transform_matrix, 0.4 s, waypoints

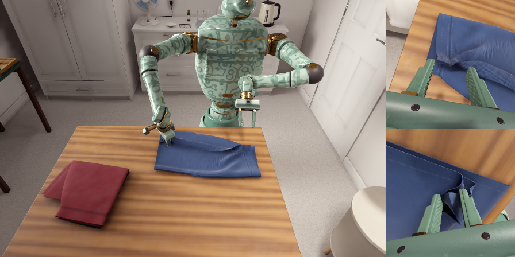R 532 -320 32, -26 1 -97, -77 -60 20, 28. L 499 64 123, 76 -2 -65, 0 -100 3, 50. Base. Camera 1425 -153 866, -77 -3 -64, -4 100 0
right matrix: 0.583 -0.770 -0.258 0.532 -0.796 -0.605 0.006 -0.320 -0.161 0.202 -0.966 0.032; gripper: 0.028
left matrix: 0.652 -0.005 0.758 0.499 0.018 -1.000 -0.022 0.064 0.758 0.028 -0.652 0.123; gripper: 0.050
base: 0.000 0.000 0.000

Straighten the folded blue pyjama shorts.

right matrix: 0.593 -0.761 -0.264 0.531 -0.787 -0.616 0.009 -0.320 -0.170 0.202 -0.965 0.031; gripper: 0.020
left matrix: 0.652 -0.005 0.758 0.499 0.018 -1.000 -0.022 0.063 0.758 0.028 -0.652 0.123
base: -0.001 0.001 -0.001
